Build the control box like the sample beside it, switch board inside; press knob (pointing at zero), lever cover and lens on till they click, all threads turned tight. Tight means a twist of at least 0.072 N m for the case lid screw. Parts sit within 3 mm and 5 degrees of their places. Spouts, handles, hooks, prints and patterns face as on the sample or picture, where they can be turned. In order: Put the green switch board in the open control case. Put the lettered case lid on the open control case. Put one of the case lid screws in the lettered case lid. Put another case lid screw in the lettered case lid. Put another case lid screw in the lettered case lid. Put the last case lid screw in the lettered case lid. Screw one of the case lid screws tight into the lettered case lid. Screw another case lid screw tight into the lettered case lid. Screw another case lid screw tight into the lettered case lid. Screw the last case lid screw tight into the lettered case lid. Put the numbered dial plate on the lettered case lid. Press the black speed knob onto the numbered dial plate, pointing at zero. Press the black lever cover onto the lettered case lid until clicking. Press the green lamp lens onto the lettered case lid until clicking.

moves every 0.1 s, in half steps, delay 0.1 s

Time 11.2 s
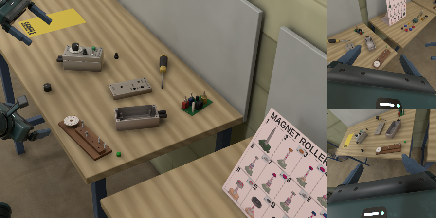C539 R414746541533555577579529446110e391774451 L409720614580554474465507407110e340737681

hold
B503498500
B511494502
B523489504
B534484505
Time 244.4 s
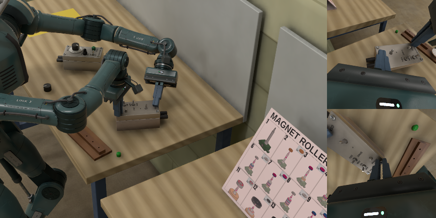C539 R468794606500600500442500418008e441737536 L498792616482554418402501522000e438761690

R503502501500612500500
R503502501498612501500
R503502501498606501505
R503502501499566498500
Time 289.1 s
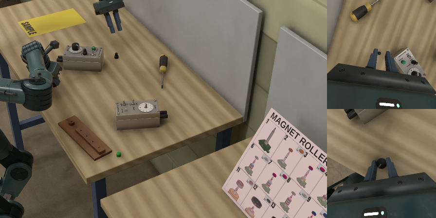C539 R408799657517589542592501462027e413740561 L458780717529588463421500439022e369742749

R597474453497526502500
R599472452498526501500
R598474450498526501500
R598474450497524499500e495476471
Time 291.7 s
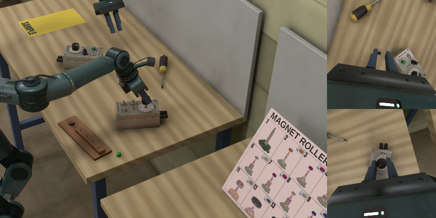C539 R492786615542588520543500410027e412734555 L458780717529588463421500439022e369742749

R501510502
R501514502
R500518500
R500518500
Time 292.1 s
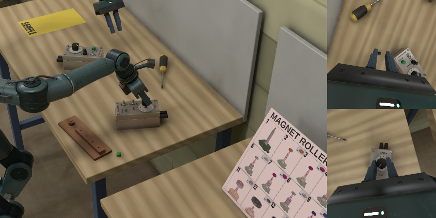C539 R492788616542588520543500410027e412735555 L458780717529588463421500439022e369742749

R500516500
R500512500
R500508500
hold
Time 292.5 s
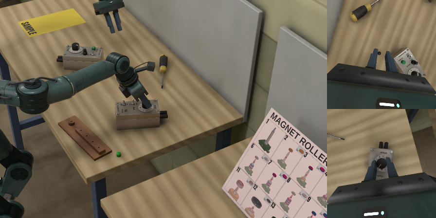C539 R492790616543588520543500410027e412737555 L458780717529588463421500439022e369742749

hold
R500510500
R500514500
R500520500
R500528500
R500534500 L503502501
R500540500
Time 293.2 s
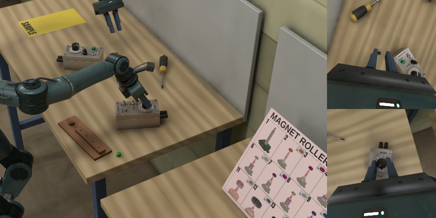C539 R492791616543588520543500410027e412737555 L458779717529588463421500439022e369742749

R500544500
R500546500
hold
hold
R499542498
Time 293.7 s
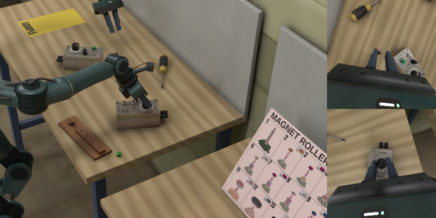C539 R492791616545587521543500410027e412738555 L458779717529588463421500439022e369742749

R499536498
R499524498
R497512499
R496502497
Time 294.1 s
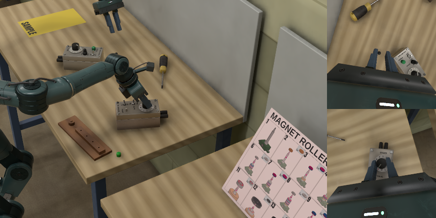C539 R492791616544587521543500410027e412738555 L458780717529588463421500439022e369742749

R496494497
R499492498
R500492500
hold
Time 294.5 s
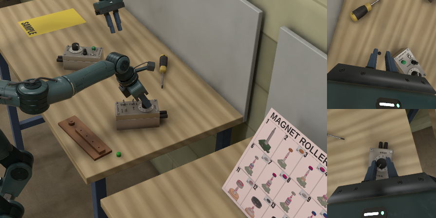C539 R492790616542588520543500410027e412737555 L459780717529588463421500439022e369742749

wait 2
R500500500
R498502501
R498504501
R498506501
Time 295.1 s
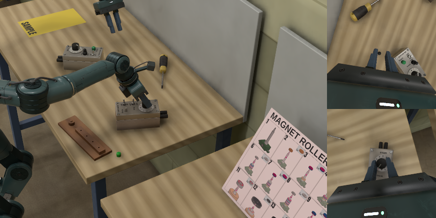C539 R492790616543588520543500410027e412737555 L459780717529588463421500439022e369742749

hold
hold
R499502498
hold
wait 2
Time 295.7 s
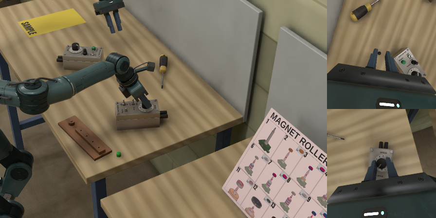C539 R492791616543588520543500410027e412737555 L458780717529588463421500439022e369742749

hold
R499504498
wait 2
R502504499499500503510
R502504499499500503508
R500502500
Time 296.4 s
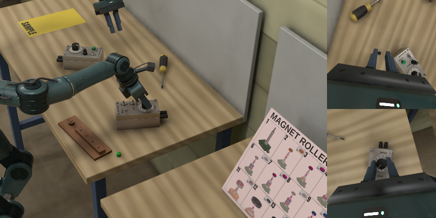C539 R492791615542588520543500410034e412737555 L458780717529588463421500439022e369742749

hold
hold
R500500500
hold
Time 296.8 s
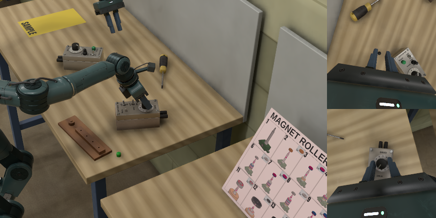C539 R492791616542589520543500410035e412737555 L458780717529588463421500439022e369742749

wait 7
R500494500 L500512500500500500503
R500490500 L500526500
R500484500 L500546500
R499478498500500500490 L500564500
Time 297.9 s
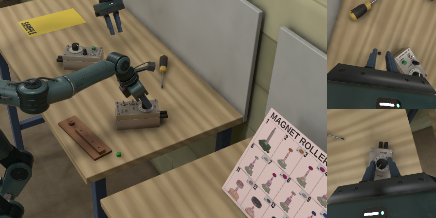C539 R492790616542589520543500410035e412736555 L459783717529588463421500439025e368744749

R493472488500504500500 L500572500
R486472471500506500500 L500566500
R474478446499512503500e488478445 L500546500
R464484426499516503500e479476425 L500528500
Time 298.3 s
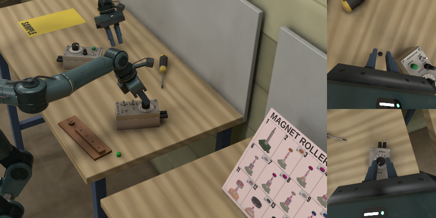C539 R490785613542589519541500409025e412734551 L459796717529588463421500439025e368747749

R454490413499518503500 L500512500
R450492402499520503500
R451494399499522503500
R450494402499520503500
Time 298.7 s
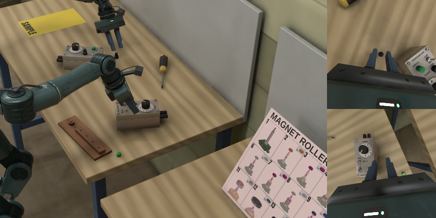C539 R480782592543589512526500404025e403730529 L459800717529588463421500439025e368749749

R457496414499518503500
R465496433499514503500
R477498455498510501500
R488498475498506501500
